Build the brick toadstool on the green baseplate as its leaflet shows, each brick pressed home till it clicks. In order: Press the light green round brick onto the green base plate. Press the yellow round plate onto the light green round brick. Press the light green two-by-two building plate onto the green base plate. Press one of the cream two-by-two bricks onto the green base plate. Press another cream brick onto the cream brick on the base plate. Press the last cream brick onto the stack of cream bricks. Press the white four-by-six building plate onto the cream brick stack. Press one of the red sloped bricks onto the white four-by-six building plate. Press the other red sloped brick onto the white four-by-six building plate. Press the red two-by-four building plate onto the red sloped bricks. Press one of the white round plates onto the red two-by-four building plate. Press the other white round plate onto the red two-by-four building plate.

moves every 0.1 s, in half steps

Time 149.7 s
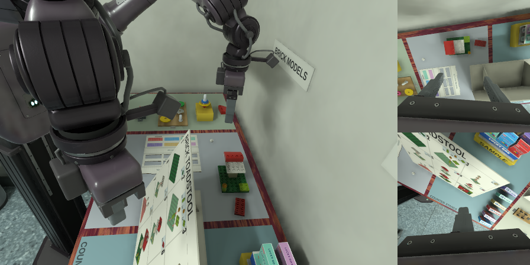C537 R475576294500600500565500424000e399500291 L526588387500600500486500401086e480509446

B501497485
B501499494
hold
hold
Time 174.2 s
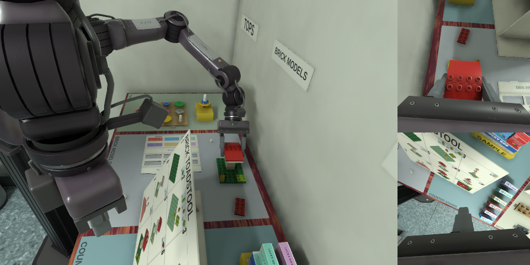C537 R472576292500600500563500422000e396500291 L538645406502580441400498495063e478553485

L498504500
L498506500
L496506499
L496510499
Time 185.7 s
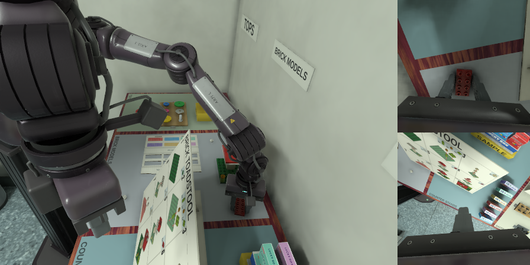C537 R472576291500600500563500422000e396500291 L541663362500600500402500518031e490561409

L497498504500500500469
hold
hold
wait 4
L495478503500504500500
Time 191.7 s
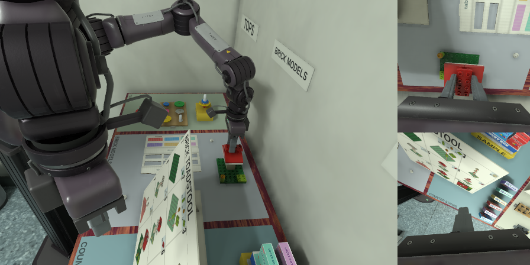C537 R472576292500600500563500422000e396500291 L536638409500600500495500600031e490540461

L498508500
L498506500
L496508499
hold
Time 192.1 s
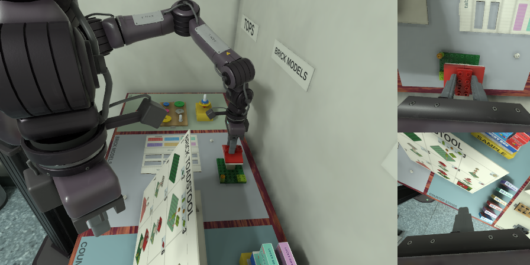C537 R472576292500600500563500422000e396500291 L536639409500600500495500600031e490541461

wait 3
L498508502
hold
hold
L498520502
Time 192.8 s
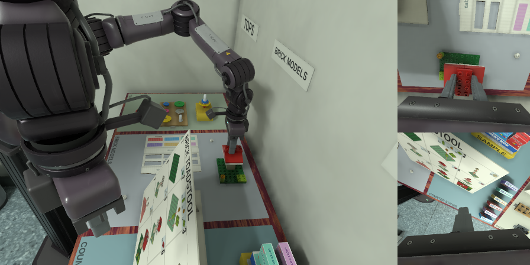C537 R472576292500600500563500422000e396500291 L536639409500600500495500600031e491541461

L495532503
L497538504
L497542504
hold
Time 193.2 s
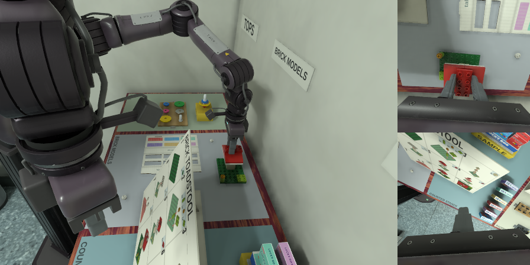C537 R471576292500600500563500422000e396500291 L536640409501600500495500600031e491542461

hold
L495524503
L495514503
L496506501
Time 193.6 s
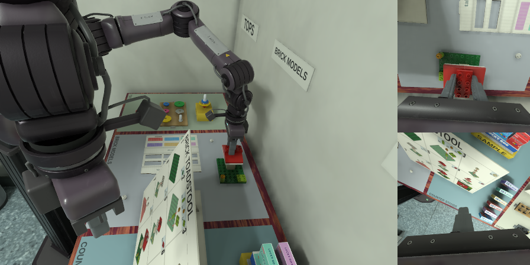C537 R472576291500600500563500422000e396500291 L536641409501600500495500600031e491542461

L496500501
L496498501
hold
hold
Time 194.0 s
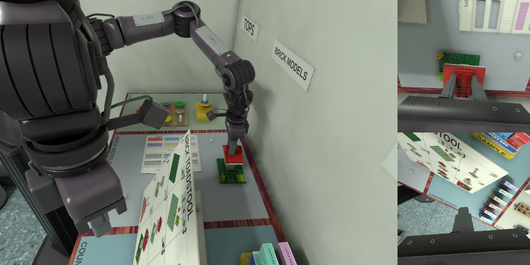C537 R472576291500600500562500422000e396500291 L536641409500600500495500600031e491542461

hold
hold
hold
L498498500500500500510
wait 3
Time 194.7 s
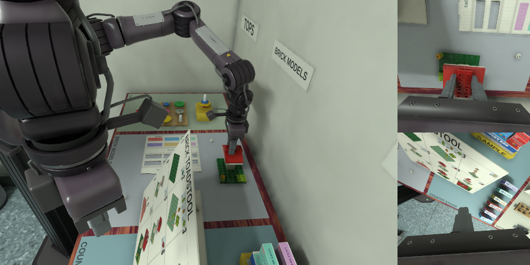C537 R472576292500600500563500422000e396500291 L536640410499600500495500600031e491542461

hold
hold
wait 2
L496492499
L496486499
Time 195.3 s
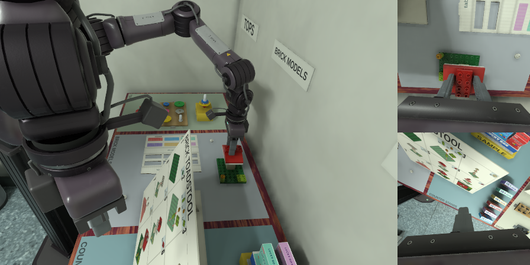C537 R472576292500600500563500422000e396500291 L536640409500600500495500600041e490541461

L498480500
L498480500500500500460
L498484500
L500490500
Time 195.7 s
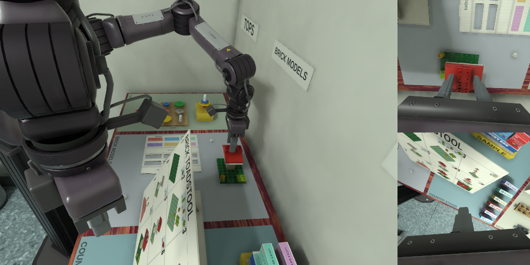C537 R472576292500600500563500422000e396500291 L536636409499600500495500600041e490540462

L502494498
L504498499
L504498499
L504498499
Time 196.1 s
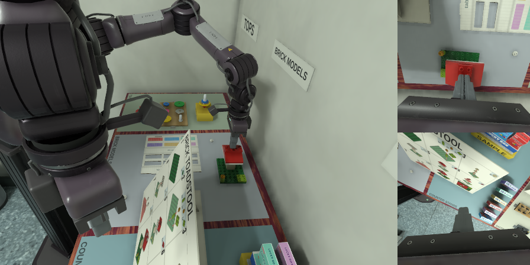C537 R472576292500600500563500422000e396500291 L537636409499600500495500600001e490540461

L502498498500498498500
hold
L498498500500500500500
hold
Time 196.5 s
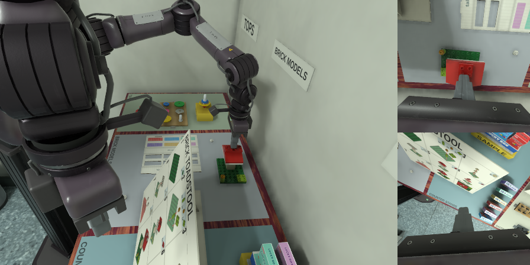C537 R472576292500600500563500422000e396500291 L538636409500600500494500600000e491540461

hold
L498500502
L499500504
L499502504
L498506502
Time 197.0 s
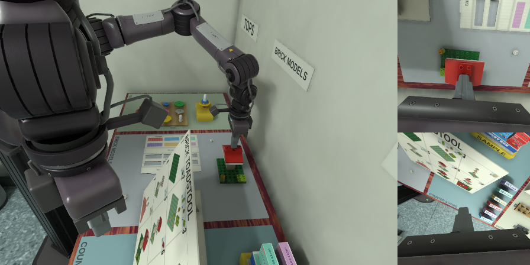C537 R472576292500600500563500422000e396500291 L538636409500600500494500600000e491540461

L496508499
L496506499
L496510499
L496516499
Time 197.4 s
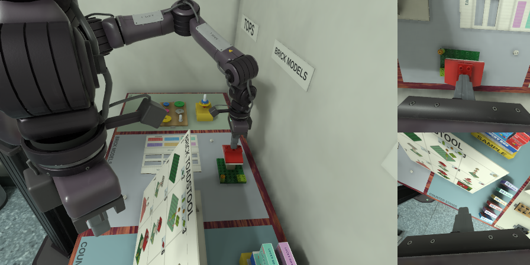C537 R472576292500600500563500422000e396500291 L538637410500600500494500600000e491541460

L496526501
L496534501
L496536501
hold
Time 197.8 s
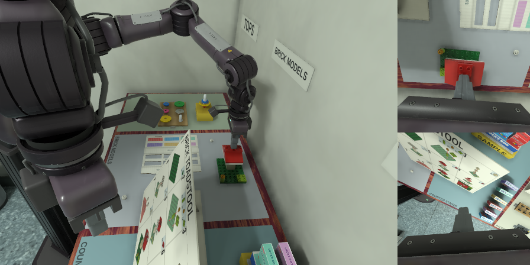C537 R471576292500600500563500422000e396500291 L538637410501600500494500600000e491541460

L496528501
L496522501
L496514501
L496508499e501496496
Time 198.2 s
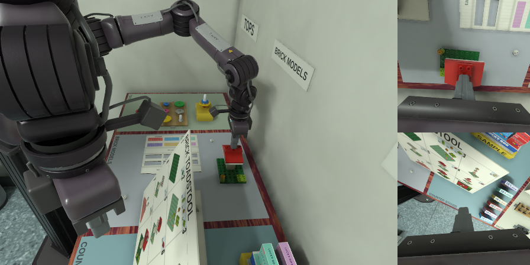C537 R472576291500600500563500422000e396500291 L538637410500600500494500600000e491541460

L496504499
L496498499
hold
hold
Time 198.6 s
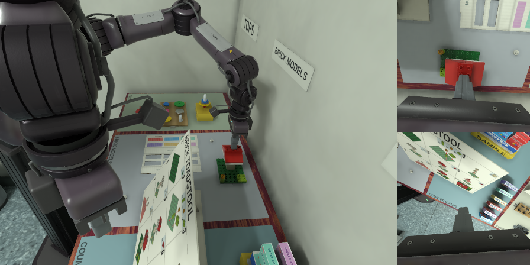C537 R472576291500600500562500422000e396500291 L538637409500600500495500600000e491540460

hold
hold
L498498500
hold
L498500500
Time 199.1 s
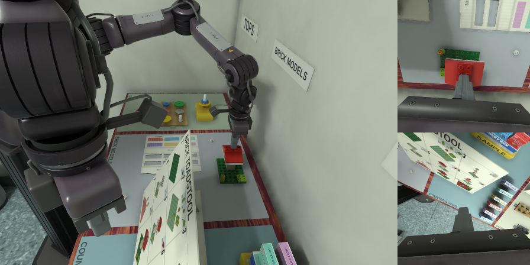C537 R472576292500600500563500422000e396500291 L538637409500600500494500600000e491540460

L496504499
L496508501
L496512501
L496514501
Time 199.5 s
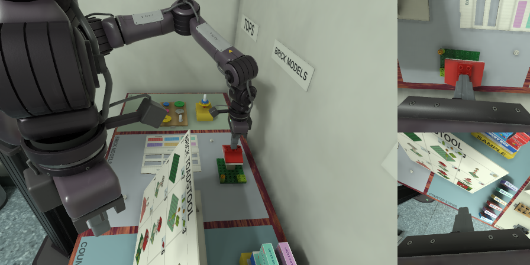C537 R472576292500600500563500422000e396500291 L538637409500600500494500600000e491540460

hold
hold
hold
hold
hold
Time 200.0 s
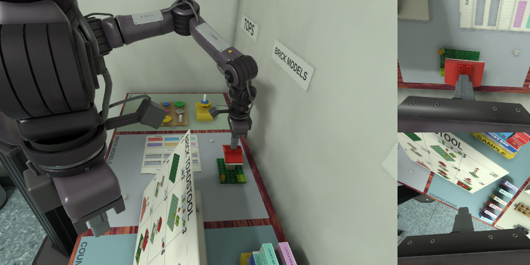C537 R472576292500600500563500422000e396500291 L538637409500600500494500600000e491540460

L496522501
L495530503
L495530503
L502500500500500500510
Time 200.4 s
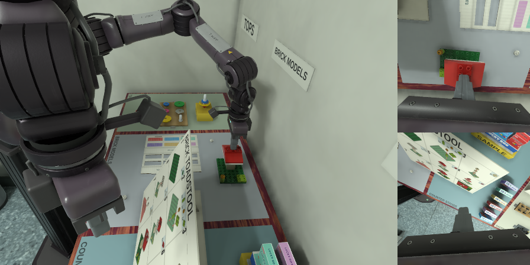C537 R472576292500600500563500422000e396500291 L538638409500600500494500600000e491540460

L500500500500500500505
hold
hold
hold
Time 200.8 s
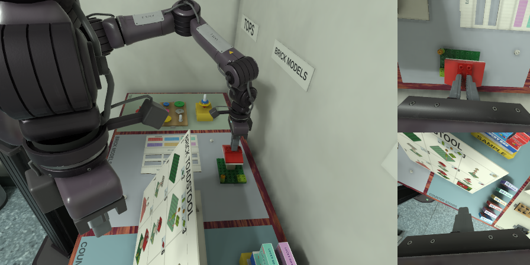C537 R472576292500600500563500422000e396500291 L539638409500600500495500600010e491540460

hold
L498500500
L498496500500500500510
L496474499
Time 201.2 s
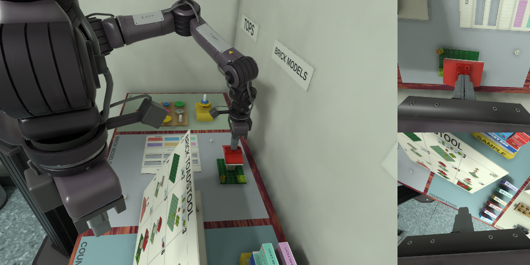C537 R472576292500600500563500422000e396500291 L538638410500600500494500600000e491540460

L490450500500500500513
L451448502
L408462506
L385482508
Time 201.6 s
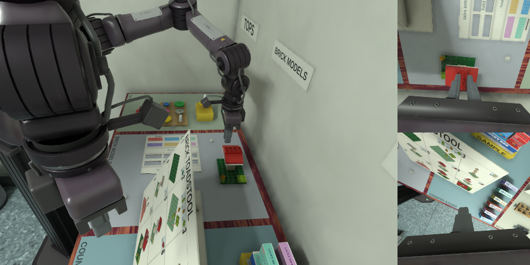C537 R472576292500600500563500422000e396500291 L528628410500600500494500600013e487537468

L379498507500498500500e474504551
L378506503e477504541
L379508497
L379508487
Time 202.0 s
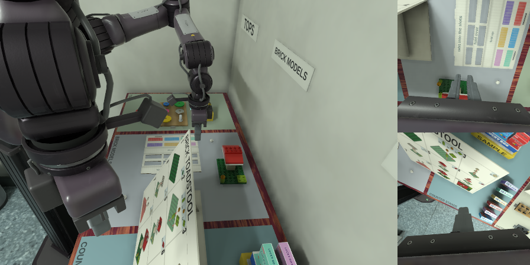C537 R472576292500600500563500422000e396500291 L502629411501600500494500600013e481539478

L380510475
L387510462
L391510446500498500500e537484433
L399510434e545478404
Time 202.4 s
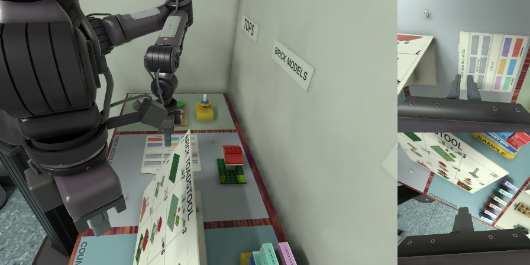C537 R472576292500600500563500422000e396500291 L477631403501600500493500600013e486538471

L407508425e545484380
L414512416e538494360
L419516412e525506352
L422528415500498502500e511518354
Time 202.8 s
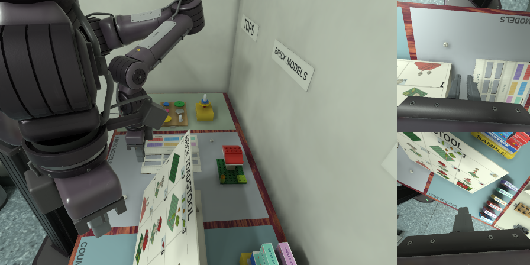C537 R472576291500600500563500422000e396500291 L460634387501600500493500600013e494536441

L427544422e499532364
L446558441e492544396
L465566462
L484558483
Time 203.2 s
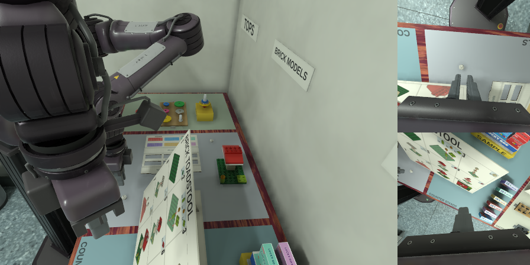C537 R472576291500600500563500422000e396500291 L446647371500600501492499600013e493545416

L496544497498500500500
L499524504
hold
L500500502
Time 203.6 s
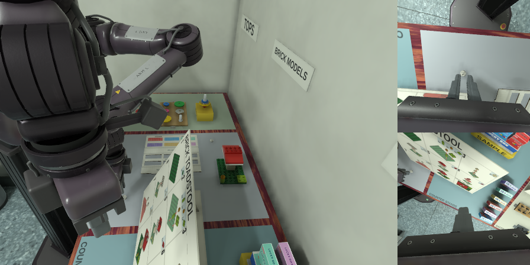C537 R472576291500600500563500422000e396500291 L445653370500600500492500600013e492549414

hold
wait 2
L499498504
hold
L499500504
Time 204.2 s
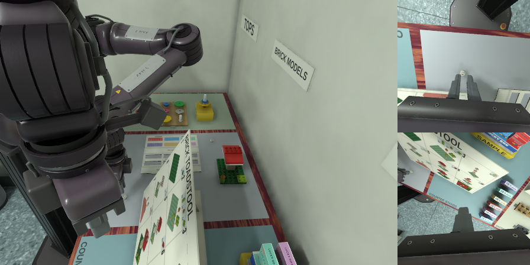C537 R472576291500600500563500422000e396500291 L445653371500600500492500600013e492549415

hold
hold
hold
L502508500
L504518499
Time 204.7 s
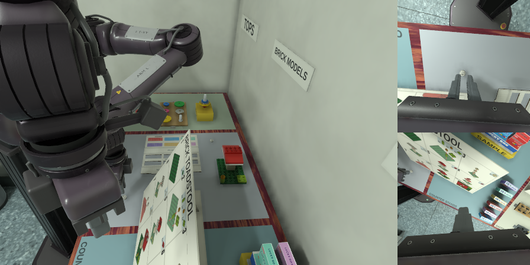C537 R472576291500600500563500422000e396500291 L446654371500600500492500600013e493550415

L502526498
L500528498
L500524500
L500518502
